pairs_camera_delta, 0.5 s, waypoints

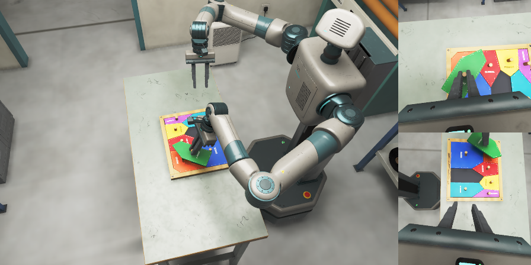R 7 -227 1430, 2 80 60, -100 6 -5, 44. L -26 79 1320, -36 61 71, -31 -79 52, 13. Base. Camera 1231, 1 -56 -83

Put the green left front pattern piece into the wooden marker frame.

R: position x=-7 y=-40 z=+26 rotation rx=+0.1 ry=+6.1 rz=+8.8 | L: position x=+43 y=-98 z=+69 rotation rx=+0.1 ry=-14.2 rz=-21.2 grip=-13 | base forward=+0 left=+0 turn_left=+0.0
